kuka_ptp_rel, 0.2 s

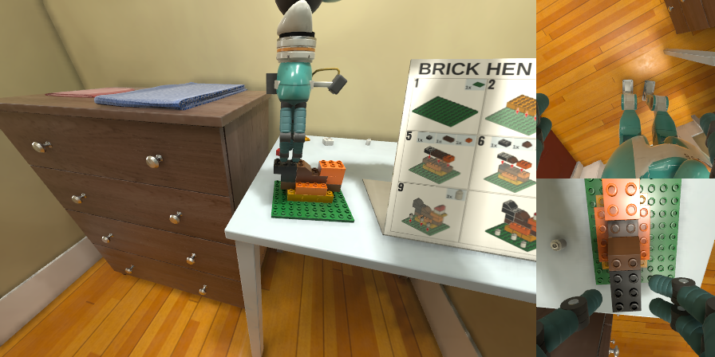R joints 89 92 -89 123 -88 69 99, 373 -335 114, -1 1 -100, -64 76 2, 40, tips 0 -29 145, 12 28 147, -12 28 147. L joints 109 60 -49 114 -61 111 -4, 348 132 389, 0 0 -100, 0 -100 0, 126, tips 0 75 145, 12 -74 147, -12 -74 147. Torso joints 465. Base. Head -46 32. Camera 170 -64 255, 59 -61 -53, -72 -70 0

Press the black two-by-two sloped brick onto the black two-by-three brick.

R: PTP_REL {A1 0.66, A2 0.55, A3 0.74, A4 0.16, A5 1.02, A6 1.08, A7 -0.35}
R: GRIP(39.9)
